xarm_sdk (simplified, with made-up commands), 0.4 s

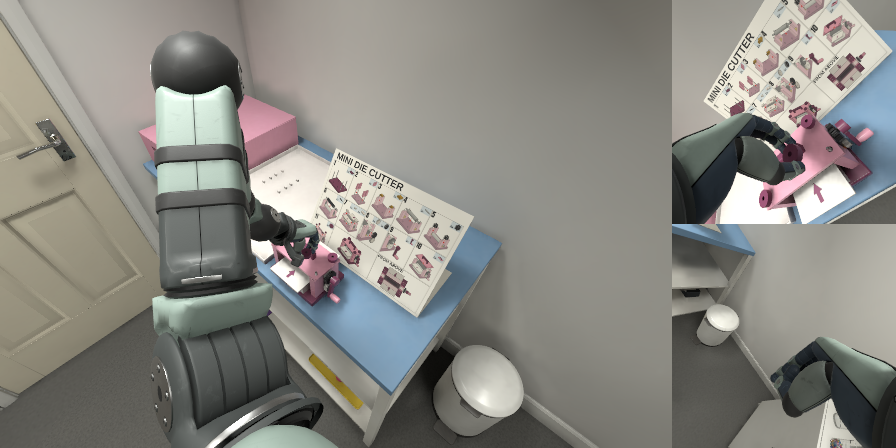R 391 -410 245, 0 0 -100, 94 35 -1, 0, tips 18 37 68, 15 38 104, 5 37 62, -9 34 56. L 318 496 168, 0 1 -100, -95 -30 0, 19, tips 13 -21 105, 20 -53 106, 5 -52 106, -9 -36 47. Base. Head 54 46. Camera 99 69 756, 41 57 -72, 81 -58 0
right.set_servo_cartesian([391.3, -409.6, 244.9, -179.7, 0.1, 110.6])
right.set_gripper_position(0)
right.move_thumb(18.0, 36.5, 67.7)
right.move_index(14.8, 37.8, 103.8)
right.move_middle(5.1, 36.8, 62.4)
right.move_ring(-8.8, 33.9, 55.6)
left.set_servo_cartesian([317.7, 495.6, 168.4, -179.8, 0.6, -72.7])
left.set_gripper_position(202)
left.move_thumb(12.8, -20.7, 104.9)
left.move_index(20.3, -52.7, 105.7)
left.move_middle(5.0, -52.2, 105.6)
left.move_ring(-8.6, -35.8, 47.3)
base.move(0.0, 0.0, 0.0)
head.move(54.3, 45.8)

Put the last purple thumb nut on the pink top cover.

right.set_servo_cartesian([392.8, -411.5, 243.3, -179.6, 0.0, 110.6])
right.move_thumb(18.6, 36.7, 67.2)
right.move_index(14.2, 39.1, 104.1)
right.move_middle(5.1, 36.8, 62.2)
right.move_ring(-8.8, 33.9, 55.5)
left.set_servo_cartesian([319.2, 493.9, 169.0, -179.8, 0.7, -72.8])
left.set_gripper_position(43)
left.move_thumb(13.8, -34.3, 101.9)
left.move_index(18.3, -44.7, 102.7)
left.move_middle(4.8, -46.2, 103.4)
left.move_ring(-8.6, -35.8, 47.2)
base.move(0.0, 0.1, 0.0)
head.move(54.2, 45.8)
